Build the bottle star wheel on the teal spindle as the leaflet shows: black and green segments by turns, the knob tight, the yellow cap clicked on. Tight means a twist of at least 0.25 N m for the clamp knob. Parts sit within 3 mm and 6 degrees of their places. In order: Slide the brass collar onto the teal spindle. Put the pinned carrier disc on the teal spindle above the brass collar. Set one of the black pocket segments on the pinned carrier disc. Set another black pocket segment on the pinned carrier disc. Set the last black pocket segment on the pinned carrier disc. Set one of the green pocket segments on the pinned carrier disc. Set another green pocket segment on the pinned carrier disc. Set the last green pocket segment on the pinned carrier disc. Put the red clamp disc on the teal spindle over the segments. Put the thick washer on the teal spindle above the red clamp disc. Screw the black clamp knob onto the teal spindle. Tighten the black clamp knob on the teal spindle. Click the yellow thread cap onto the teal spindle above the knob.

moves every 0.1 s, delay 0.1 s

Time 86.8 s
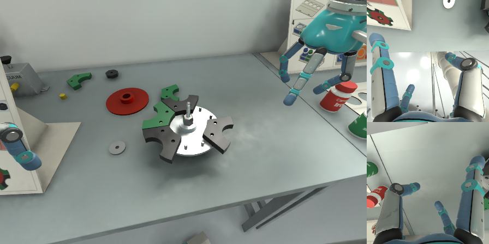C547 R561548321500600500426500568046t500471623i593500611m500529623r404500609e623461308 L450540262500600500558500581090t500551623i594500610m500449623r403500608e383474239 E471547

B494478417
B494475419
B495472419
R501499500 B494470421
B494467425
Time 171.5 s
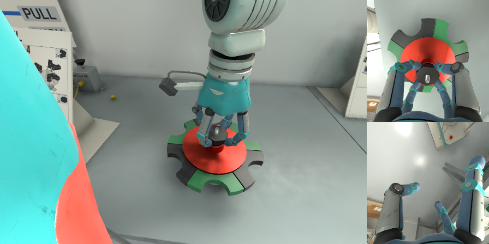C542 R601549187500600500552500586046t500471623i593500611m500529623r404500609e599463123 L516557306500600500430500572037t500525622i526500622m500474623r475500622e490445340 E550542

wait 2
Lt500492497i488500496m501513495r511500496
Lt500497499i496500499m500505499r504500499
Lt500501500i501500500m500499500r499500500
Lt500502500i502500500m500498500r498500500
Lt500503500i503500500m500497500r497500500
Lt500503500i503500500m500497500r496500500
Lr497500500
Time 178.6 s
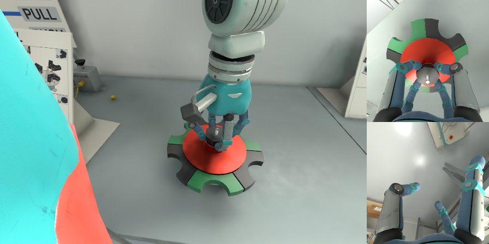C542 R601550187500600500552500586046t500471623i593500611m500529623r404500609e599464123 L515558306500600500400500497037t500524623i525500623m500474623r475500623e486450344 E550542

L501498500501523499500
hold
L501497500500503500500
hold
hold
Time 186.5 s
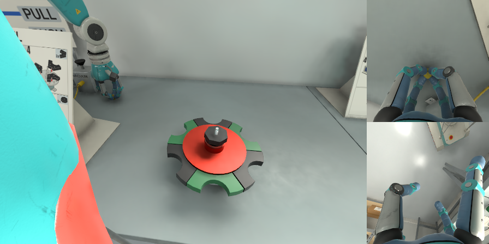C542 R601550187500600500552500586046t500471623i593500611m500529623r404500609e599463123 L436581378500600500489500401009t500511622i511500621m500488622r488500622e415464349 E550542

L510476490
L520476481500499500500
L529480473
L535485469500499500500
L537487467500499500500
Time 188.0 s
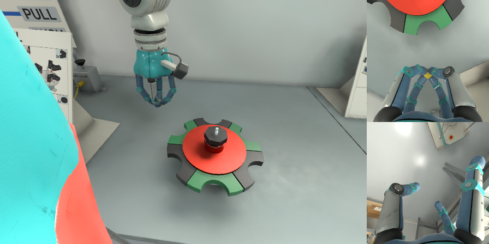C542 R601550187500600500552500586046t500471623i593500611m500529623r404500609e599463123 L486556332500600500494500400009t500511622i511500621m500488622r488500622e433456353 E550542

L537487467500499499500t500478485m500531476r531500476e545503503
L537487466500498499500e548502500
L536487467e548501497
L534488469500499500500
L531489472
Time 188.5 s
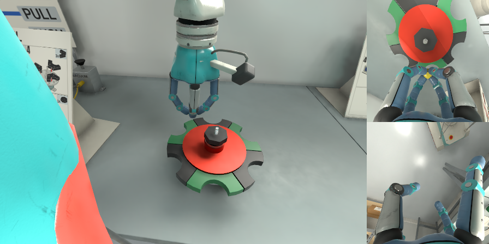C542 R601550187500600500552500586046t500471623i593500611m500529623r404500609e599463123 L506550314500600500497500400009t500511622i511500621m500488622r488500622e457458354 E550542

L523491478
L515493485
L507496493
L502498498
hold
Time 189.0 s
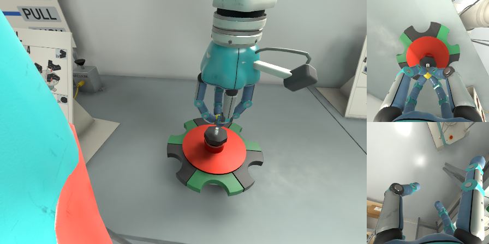C542 R601550187500600500552500586046t500471623i593500611m500529623r404500609e599463123 L516547306500600500497500400009t500511622i511500621m500488622r488500622e471458351 E550542

hold
L499505500
L499510500
L499510499500499500500
L499508499
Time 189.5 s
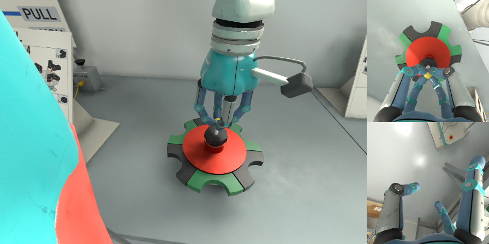C542 R601550187500600500552500586046t500471623i593500611m500529623r404500609e599463123 L516550306500600500497500400009t500511622i511500621m500488622r488500622e472460351 E550542

L500506500
L500505500
L499506500
L499506500
hold
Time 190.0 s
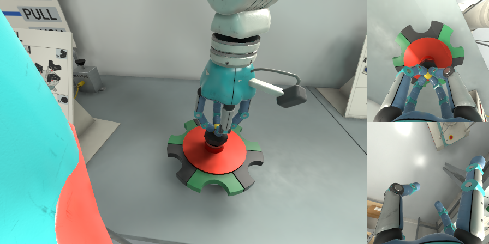C542 R601550187500600500552500586046t500471623i593500611m500529623r404500609e600463123 L516553306500600500498500400009t500511622i511500621m500488622r488500622e473463351 E550542

hold
L500503501
L500500501
L499498501
L500496501
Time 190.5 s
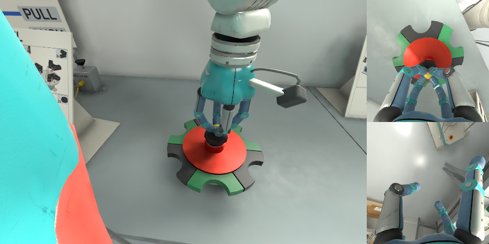C542 R601550187500600500552500586046t500471623i593500611m500529623r404500609e599463123 L516552306500600500498500400009t500511622i511500621m500488622r488500622e473463351 E550542

hold
hold
Lt500483489i476500483m500525483r525500483
Lt500494497i491500496m500509496r509500496
Lt500501500i501500500m500499500r499500500
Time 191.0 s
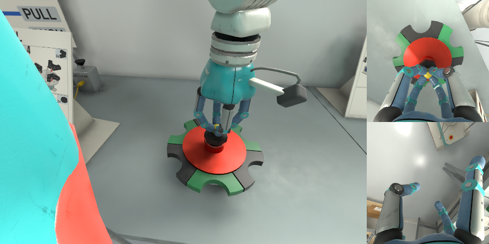C542 R601550187500600500552500586046t500471623i593500611m500529623r404500609e599463123 L516552306500600500498500400010t500511622i511500621m500488622r488500622e473463351 E550542

Lt500502500i502500500m500498500r498500500
Lt500503499i503500499m500497499r497500499
Lt500503499i503500499m500496499r497500499
L499498499t500506500i506500501m500495501r494500500
Lm500495501r495500501
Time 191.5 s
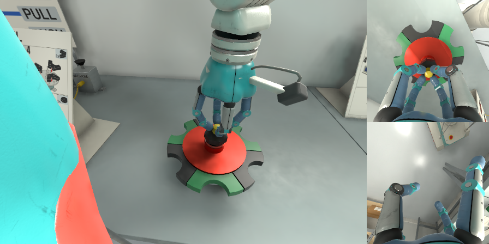C542 R601550187500600500552500586046t500471623i593500611m500529623r404500609e599463123 L516552306500600500498500400019t500516622i515500621m500484622r484500622e472462351 E550542

hold
Li502500501
hold
Lm500499500
Li501500500
hold
L500497500
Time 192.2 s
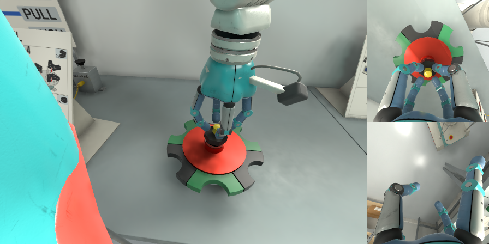C542 R601550187500600500552500586046t500471623i593500611m500529623r404500609e599463123 L516552306500600500498500400027t500520623i520500623m500480623r480500623e472462351 E550542

L500489500
L498480502t500505500i505500500m500495500r495500500
L493474513t500511500i511500500m500489500r488500500
L487472526r489500500e468475504
L482475537
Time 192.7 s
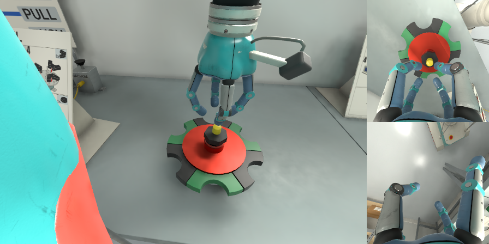C542 R601550187500600500552500586046t500471623i593500611m500529623r404500609e599463123 L514543310500600500498500400041t500528623i527500623m500473623r473500623e468457352 E550542

L480478542
L480479544
L480479543
L481480542
L482482538
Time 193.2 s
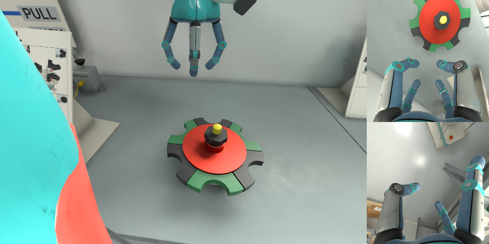C542 R601549187500600500552500586046t500471623i593500611m500529623r404500609e599463123 L504531333500600500498500400049t500531623i531500623m500469623r468500623e443447353 E550542

L486486529
L491491519
L495495509
hold
hold
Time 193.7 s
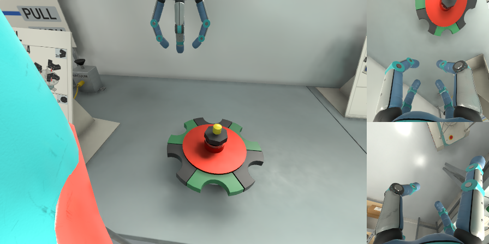C542 R601549187500600500552500586046t500471623i593500611m500529623r404500609e599463123 L498526345500600500498500400049t500531623i531500623m500469623r468500623e431446351 E550542

hold
hold
hold
hold
hold
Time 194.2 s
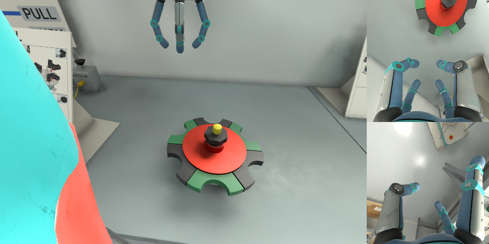C542 R601549187500600500552500586046t500471623i593500611m500529623r404500609e599463123 L498526344500600500498500400049t500531623i531500623m500469623r468500623e431446351 E550542

hold
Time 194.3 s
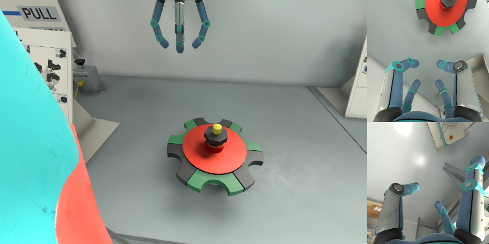C542 R601549187500600500552500586046t500471623i593500611m500529623r404500609e599463123 L498526344500600500498500400049t500531623i531500623m500469623r468500623e431446351 E550542

L500499500
done
